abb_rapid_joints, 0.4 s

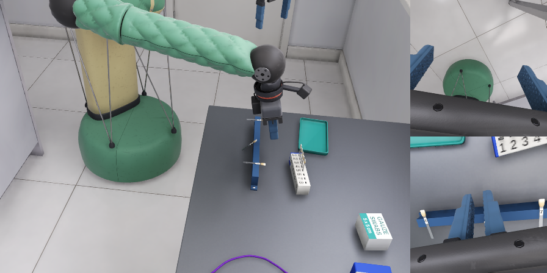R joints 95 30 -103 62 -75 72 -15, 1036 -218 74, 11 19 -98, 71 -71 -6, 13. L joints 98 34 -87 101 97 -96 68, 769 68 213, 0 0 -100, 0 -100 0, 110. Torso joints 537. Camera 1542 -961 755, -56 55 -62, 68 73 3
T_ROB_R: MoveAbsJ [95.2,29.8,-102.9,61.6,-75.0,71.5,-15.2], vmax, fine, tool0;
T_ROB_R: g_MoveTo 13.4;
T_ROB_L: MoveAbsJ [97.6,34.0,-86.6,101.3,97.2,-96.1,68.0], vmax, fine, tool0;
T_ROB_L: g_MoveTo 110.0;
Set_torso [537.3];

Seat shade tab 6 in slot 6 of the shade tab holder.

T_ROB_R: MoveAbsJ [97.7,24.7,-107.9,61.9,-74.9,86.6,-9.8], vmax, fine, tool0;
